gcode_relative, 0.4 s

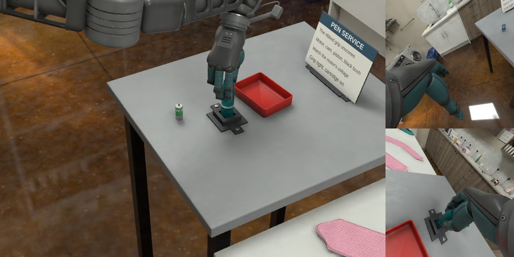R 442 -589 81, -4 -2 -100, -93 -37 4, 22, tips 15 27 125, 24 64 126, 7 64 126, -10 40 66. L 381 -77 137, 0 0 -100, -100 0 0, 96, tips 15 12 123, 21 -106 124, 4 -106 125, -13 -107 122. Camera -370 -1308 916, 53 54 -66, 71 -70 -1

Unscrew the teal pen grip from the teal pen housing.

T1 G91 G1 X0.1 Y0.1 Z0.0 A0.0 B0.0 C0.5 S5.7
T1 M100 (thumb) 1.1 9.7 -3.2
T1 M100 (index) -0.3 -5.8 -1.2
T1 M100 (middle) -0.7 -4.9 -1.6
T1 M100 (ring) 0.0 0.1 -4.0
T2 G91 G1 X0.0 Y0.1 Z0.0
